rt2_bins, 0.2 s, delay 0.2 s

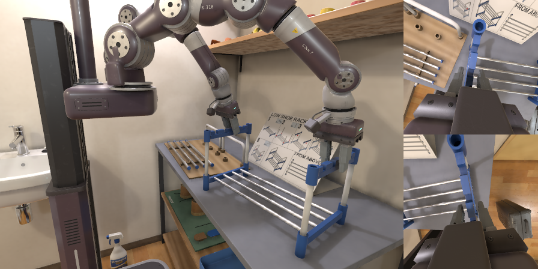R 523 -496 231, 20 4 -98, 20 -98 0, 34. L 460 -92 234, 38 8 -92, 20 -98 0, 34. Base. Camera -12 -841 446, 39 88 -26, 92 -40 2

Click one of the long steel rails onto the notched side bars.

0 128 130 148 128 128 130 162 128 129 146 128 129 127 162 128 128 128
